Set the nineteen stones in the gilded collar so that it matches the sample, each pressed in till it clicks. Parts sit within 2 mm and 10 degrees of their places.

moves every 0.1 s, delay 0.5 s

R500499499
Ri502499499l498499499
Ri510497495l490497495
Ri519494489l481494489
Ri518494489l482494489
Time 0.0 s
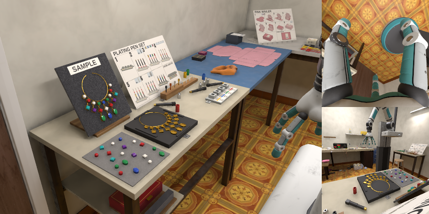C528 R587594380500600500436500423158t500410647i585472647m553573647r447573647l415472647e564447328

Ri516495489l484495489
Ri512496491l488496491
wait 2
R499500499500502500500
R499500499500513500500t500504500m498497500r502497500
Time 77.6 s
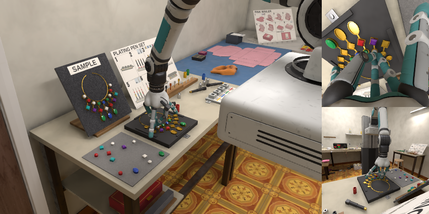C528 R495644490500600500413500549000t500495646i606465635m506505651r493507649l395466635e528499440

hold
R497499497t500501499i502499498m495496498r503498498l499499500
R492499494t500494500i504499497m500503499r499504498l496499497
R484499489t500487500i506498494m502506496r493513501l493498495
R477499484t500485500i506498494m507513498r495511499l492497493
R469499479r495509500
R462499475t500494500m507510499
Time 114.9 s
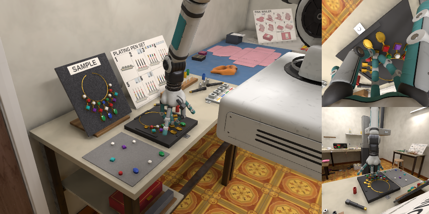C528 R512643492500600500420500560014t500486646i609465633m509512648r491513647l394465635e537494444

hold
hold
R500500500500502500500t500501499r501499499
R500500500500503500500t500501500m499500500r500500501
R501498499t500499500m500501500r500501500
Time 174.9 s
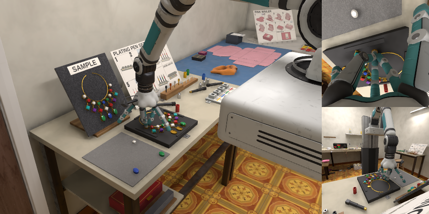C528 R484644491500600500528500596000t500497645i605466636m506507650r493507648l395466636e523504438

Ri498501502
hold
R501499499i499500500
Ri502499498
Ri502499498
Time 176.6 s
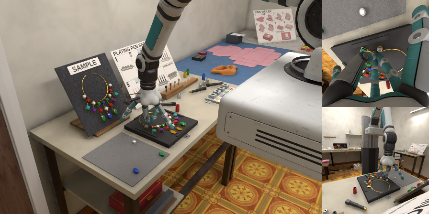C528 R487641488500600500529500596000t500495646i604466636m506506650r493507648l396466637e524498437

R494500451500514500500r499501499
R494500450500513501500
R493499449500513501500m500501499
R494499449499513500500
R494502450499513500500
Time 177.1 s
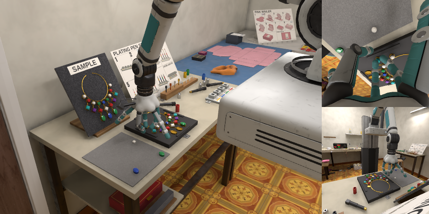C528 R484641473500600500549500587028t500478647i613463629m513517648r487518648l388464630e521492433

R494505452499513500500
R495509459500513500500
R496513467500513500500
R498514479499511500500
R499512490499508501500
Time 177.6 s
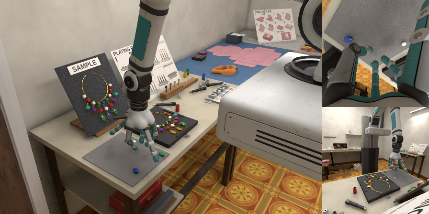C528 R480641445500600500570500572030t500477647i613463629m513519647r486519647l387463629e512485421

R501507496500504501500
hold
hold
hold
R502504501500501500500t500502500m499499500r501498500
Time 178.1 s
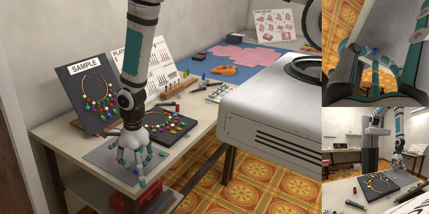C528 R478647428500600500584500554031t500477647i613463629m513519646r486519647l387463629e504487411

R502509501500502500500t500506500m498496500r503495500
R502508500
R501504500t500506500m497496500r504495500
Rt500505500m497496500r504495500
Rm497496500
Rt500504498i499500501m499498499r502497498l501500501
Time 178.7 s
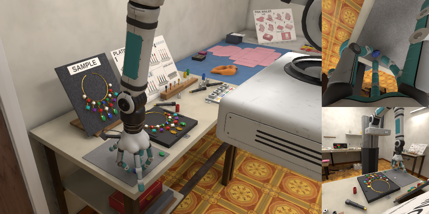C528 R478649427500600500586500552030t500477647i613463629m513519646r486519647l387463629e503489411

R499503501i498501502l502501502
R499503501500500501500t500504498i497501503m498497498r503496498l503501503
R500501500
R500496500
R501489502
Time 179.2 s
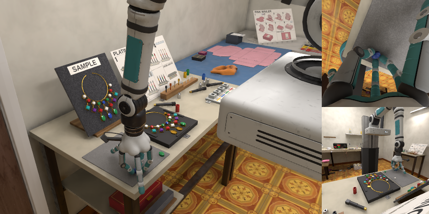C528 R478651427500600500586500551018t500485648i613463629m510514647r490514648l387463629e503491412

R506481509500498500500i499500501r502498499l501500501
R513477518500496500500
R521481529500495500500
R527487537500493500500
R530493542500492500500
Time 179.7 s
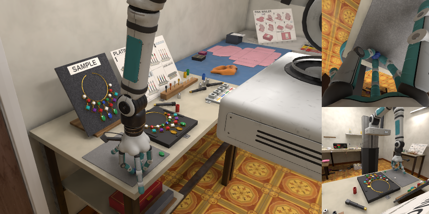C528 R478651427500600500586500551016t500485647i610464632m510514647r490513647l390464632e503491412

R530497543500493500500
R529499543500493500500
R530499543500492500500
R530499543500492500500
R530499542501493500500
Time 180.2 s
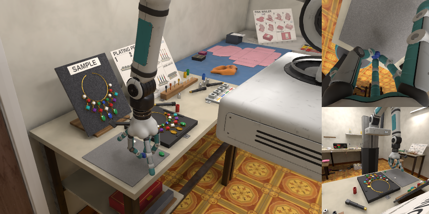C528 R486642439500600500582500558016t500485647i609464633m510514647r491513647l391464632e511483419

R530500542501493500500
R529500542501493500500
R526500537500493499500
R522501531500493499500
R515504522501494500500
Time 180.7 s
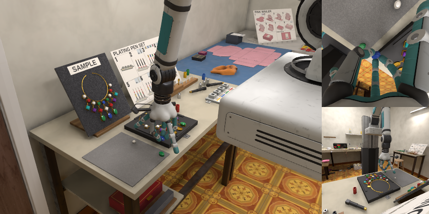C528 R502641463499600499572501569016t500485647i609464633m510514647r491513647l391464633e525484433

R509506512501495500500
R504504505
hold
hold
hold
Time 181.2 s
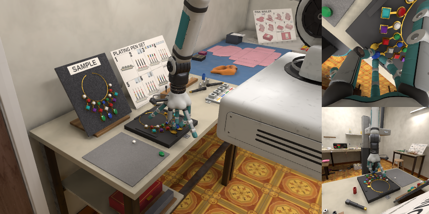C528 R516642484500600499562501578016t500485647i609464633m510514647r491513647l391464633e538488442

hold
R501503498500501500500
R502507498500502500500
R502506498
R501504499
hold
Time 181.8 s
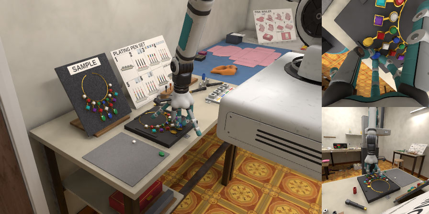C528 R519644488500600500559500581016t500485647i609464633m510514647r491513647l391464633e539491444

hold
R501501499
hold
hold
R501500499500502500500t500503499m499497499r500499500
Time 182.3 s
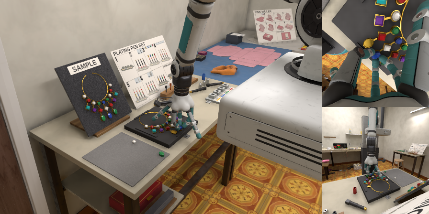C528 R519646487500600500560500580016t500485647i609464633m510514647r491513647l391464633e539493445

R501500499500503500500t500501500m500499500
R500498499t500499500m500501500r499500500
R500496499m500501500r499501500
R500492499
R500489500t500499500m501501500r499501500
R500492500t500497500m502503500r498503500
R501497499t500497500
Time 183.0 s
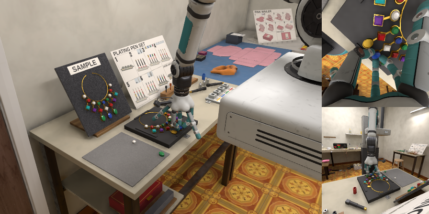C528 R519646487500600500562500578016t500485647i609464633m510514647r491513647l391464633e539493445

Rt500497500i502500498m501502500l498499498
Ri503499498m500500499
R500498500500501500500t500504499i504499497m499498499r502497499l497499497
R500498501500503500500t500507499m497496500r503495499
R501498501500505500500
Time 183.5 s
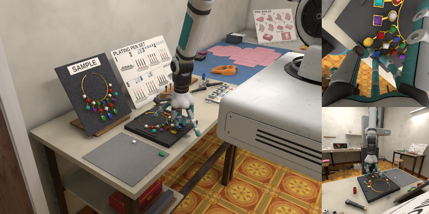C528 R519643487500600500562500578020t500483647i609464633m511515647r490515647l391464633e539490444

R501499501500507500500t500505500m497496500r503496500
R501500500500507500500t500505500m497496500r503496500
R502500500500506500500t500505500m497496500r503496500
R502499500500506500500t500505500m497496500r503496500
R501499500500507500500t500505500m497495500r503496500
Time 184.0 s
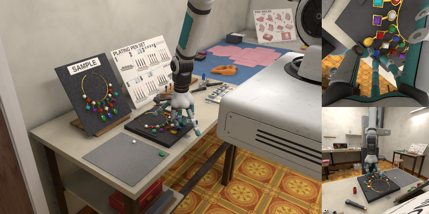C528 R519643487500600500564500577019t500484647i612464630m511516646r490514647l390464632e539490444

R501499500500507500500t500504500m496495499r504495501
R501499499500507500500m495494502r505495502
R501500499500506501500t500503499m495495500r504495500
R501503499t500505498i499500501m495496496r505495496l500500499
R501507499500501500500t500503498r505495496
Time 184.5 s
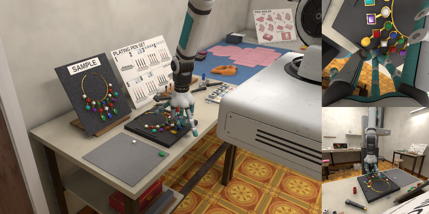C528 R519643488500600500573500569005t500492647i612464630m508510647r493509647l390464632e540490444

R500509499t500506498i498500501m496497495r505496496l500501500
R501511499i498501502l499500499
R501511499t500503499i498501502l499500499
R502510499i496502503
R502502499i498501501
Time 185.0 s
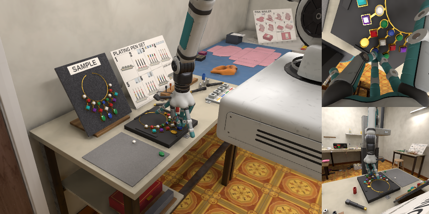C528 R520644488499600500580501560000t500495647i612464630m507506650r494505651l390464632e540491444

R502495498i499500501
R503491492i498501502
R504489487t500500499i498501502r505494497
R503492490i500500499l496498496
Rt500501499i502499498
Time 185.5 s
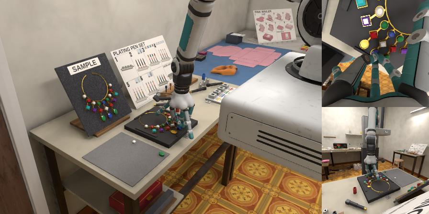C528 R519644488499600500580501560000t500500645i608465634m507509649r494508651l395466636e540492445

Rt500503499i500499499m495495497r505495496
R500499500i499500501l496499497
Rt500503499i498501502
R498498496t500497500i501500500m498499498r502499498
R495498490t500488501i505499496m503506498r497506498l496499496
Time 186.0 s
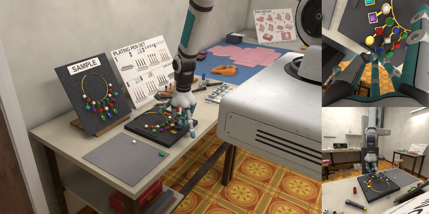C528 R521641484500600500580500560000t500496646i605466636m507508648r494507651l395466637e540487443

R490499482t500482500i507498494m507511498r493511498l496499496
R486499473t500484500i504498496m506510499r493512499
R481499464m505508500r494509498l498499498
R477500459t500496500i503499497
R475502457r499502499
